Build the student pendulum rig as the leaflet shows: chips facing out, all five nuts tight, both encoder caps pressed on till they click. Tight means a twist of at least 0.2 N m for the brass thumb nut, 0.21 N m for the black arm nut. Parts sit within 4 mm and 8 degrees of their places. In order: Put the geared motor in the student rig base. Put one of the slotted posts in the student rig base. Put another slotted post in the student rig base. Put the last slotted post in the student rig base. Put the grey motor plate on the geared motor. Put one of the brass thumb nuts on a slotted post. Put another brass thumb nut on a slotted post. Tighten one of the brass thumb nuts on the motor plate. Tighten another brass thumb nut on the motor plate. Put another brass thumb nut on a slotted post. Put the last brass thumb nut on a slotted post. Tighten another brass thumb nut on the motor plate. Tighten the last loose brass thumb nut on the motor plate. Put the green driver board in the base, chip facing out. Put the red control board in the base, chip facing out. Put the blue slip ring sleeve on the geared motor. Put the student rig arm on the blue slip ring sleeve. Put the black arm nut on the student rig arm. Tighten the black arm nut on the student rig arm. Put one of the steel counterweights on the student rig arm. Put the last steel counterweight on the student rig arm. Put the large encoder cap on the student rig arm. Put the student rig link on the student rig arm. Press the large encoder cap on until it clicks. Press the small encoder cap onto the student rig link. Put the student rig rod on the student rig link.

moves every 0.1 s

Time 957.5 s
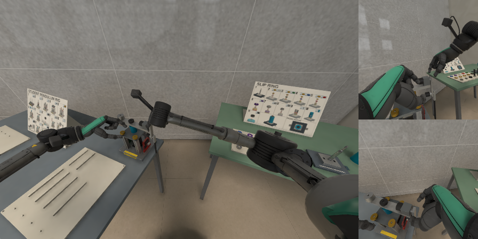C538 R469587357449583524542500591027t515518624i515576625m506543574r490540566l478539560e564567303 L438593343578561516470558424019t516477624i515429625m507456574r490460566l479461560e383567237 E488534

R486496506496500489500
R489502504496500490500
R493505503497500492500
R497504501
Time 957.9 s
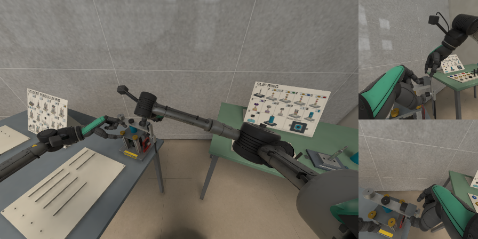C538 R464588358461590519541499591027t515518624i515576625m506543574r490540566l478539560e554563305 L438593343578561516470558424019t516477624i515429625m507456574r490460566l479461560e383567237 E488534

R499501500
R500500500500500500500
hold
Rt500502500i500498500
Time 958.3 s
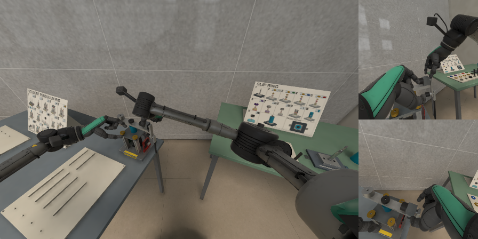C538 R464588359462591518542499591027t515518624i515576625m506543574r490540566l478539560e553563305 L438592343578561516470558424019t516477624i515429625m507456574r490460566l479461560e383567237 E488534

R499503501t500504500i500496500
R498508502t500501500i500498500
R497512502t500503500i500497500
R497512502t500499500i500501500
